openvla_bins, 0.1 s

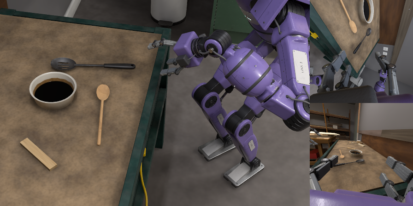R -195 -504 2097, -43 67 -61, -90 -24 37, 128. L 18 -160 1769, -71 10 69, -56 -68 -48, 87. Camera 1307, 3 -72 -69

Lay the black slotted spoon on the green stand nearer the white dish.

128 128 128 128 128 128 255 121 126 135 116 132 132 167
